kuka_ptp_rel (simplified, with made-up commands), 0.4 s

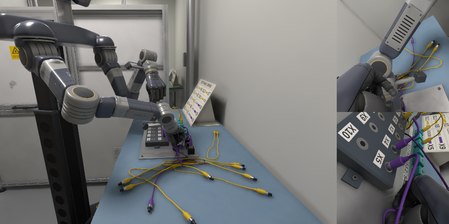R joints 20 61 -93 60 97 -44 -75, 540 16 5, 26 3 -97, -14 99 0, 5, tips 18 32 106, 18 61 107, 6 43 74, -10 40 66, -22 39 59. L joints -21 37 -1 107 21 -110 -20, 439 -10 221, 0 0 -100, -58 82 0, 13, tips 15 -27 124, 16 -67 125, 6 -43 74, -10 -40 66, -21 -39 60. Torso joints 669. Base. Camera 715 -768 405, -25 93 -26, 97 26 -1

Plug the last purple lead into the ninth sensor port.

R: PTP_REL {A1 -0.04, A2 -0.22, A3 0.27, A4 -0.34, A5 0.36, A6 -0.36, A7 -1.02}
R: GRIP(0.0)
R: SET_thumb({thumb_x -0.1, thumb_y 5.2, thumb_z 0.0})
R: SET_index({index_x 0.1, index_y -4.3, index_z 0.7})
L: GRIP(13.4)
